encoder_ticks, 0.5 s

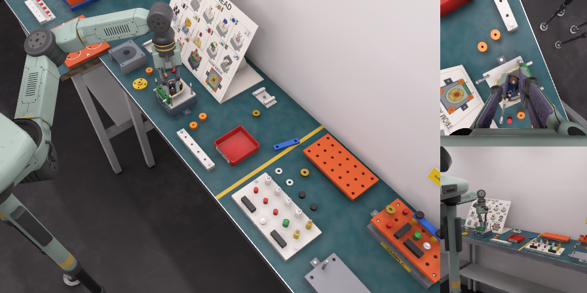R joints -43 100 77 96 66 99 77, 700 -86 97, -15 -15 -98, -72 69 0, 20. Torso joints 568. Base. Camera 44 -779 1144, 44 34 -83, 58 -81 -3
1554,3185,2922,3140,2804,3180,2922,20,568,0,0,2048

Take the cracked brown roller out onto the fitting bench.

1553,3185,2922,3141,2804,3179,2922,8,568,0,0,2048
